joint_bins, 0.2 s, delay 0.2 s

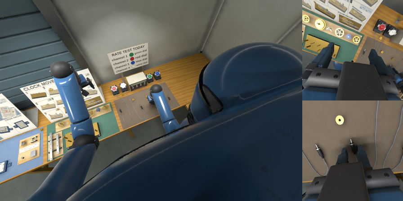R joints 17 -3 100 1 -87 -6, 441 -323 34, 17 -3 -98, -19 -98 0, 28. L joints -19 36 94 -6 -114 16, 624 47 303, 28 0 -96, 0 -100 0, 94. Torso joints 803. Camera 84 -39 862, 39 -29 -87, -60 -80 0

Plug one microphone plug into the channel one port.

128 128 125 128 131 126 77 128 128 128 128 128 128 255 128
